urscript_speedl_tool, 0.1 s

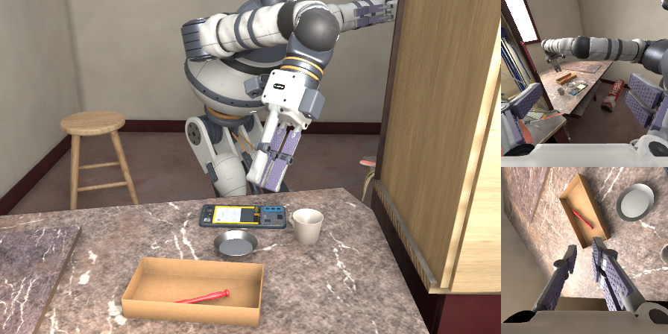R 20 291 610, -35 81 -47, 49 59 65, 24. L 312 134 1179, -75 7 -66, -65 16 75, 120. Camera 461, 0 42 91, 100 -1 0

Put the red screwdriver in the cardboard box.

halt
